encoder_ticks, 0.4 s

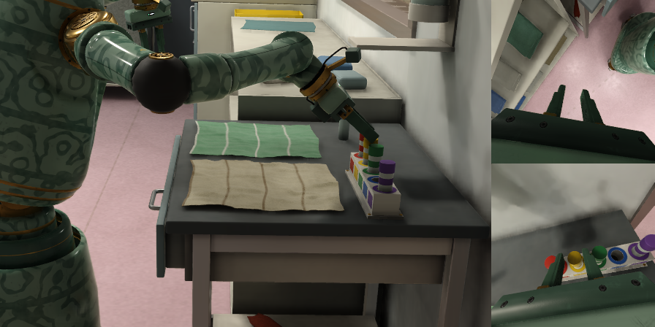R joints 138 95 -117 114 -149 72 36, 556 -554 888, 66 -33 -67, -45 -89 -1, 35. L joints 110 52 -68 137 -130 132 -53, 422 198 921, 17 0 -99, -99 0 -17, 30. Torso joints 152. Base. Camera -284 -1596 1258, 46 83 -32, 88 -48 3
3616,3132,713,3350,348,2869,2456,35,3299,2641,1274,3606,565,3547,1440,30,152,0,0,2048

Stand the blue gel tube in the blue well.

3602,3019,763,3411,305,3007,2537,35,3299,2641,1274,3606,565,3547,1440,30,152,0,0,2048
